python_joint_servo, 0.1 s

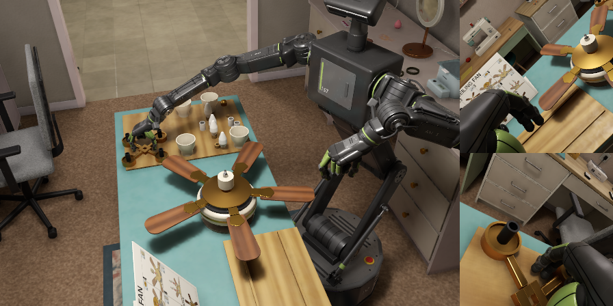R joints 68 42 -81 37 58 -44 48, 635 -511 31, 1 0 -100, 78 -62 0, 69, tips 15 5 124, 24 89 126, 6 89 126, -10 40 66, -21 39 59. L joints 120 77 -93 104 107 -77 -5, 434 346 368, 0 -1 -100, -82 57 0, 49, tips 15 -15 124, 24 -78 125, 6 -79 126, -9 -40 66, -22 -39 60. Torso joints 459. Base. Camera 1210 956 1220, -44 -64 -63, -81 59 -4
right.servo_j([1.181, 0.737, -1.417, 0.652, 1.005, -0.774, 0.843])
right.gripper.move(0.069)
right.move_thumb(0.015, 0.005, 0.124)
right.move_index(0.024, 0.089, 0.126)
right.move_middle(0.006, 0.089, 0.126)
right.move_ring(-0.010, 0.040, 0.066)
right.move_little(-0.021, 0.039, 0.059)
left.servo_j([2.090, 1.347, -1.625, 1.808, 1.864, -1.339, -0.093])
left.gripper.move(0.049)
left.move_thumb(0.015, -0.015, 0.124)
left.move_index(0.024, -0.078, 0.125)
left.move_middle(0.006, -0.079, 0.126)
left.move_ring(-0.009, -0.040, 0.066)
left.move_little(-0.022, -0.039, 0.060)
torso.move(0.459)
base.move(0.000, 0.000, 0.000)

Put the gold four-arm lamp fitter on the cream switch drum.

right.servo_j([1.169, 0.723, -1.414, 0.628, 1.004, -0.756, 0.840])
left.move_thumb(0.015, -0.014, 0.124)
left.move_little(-0.021, -0.039, 0.059)
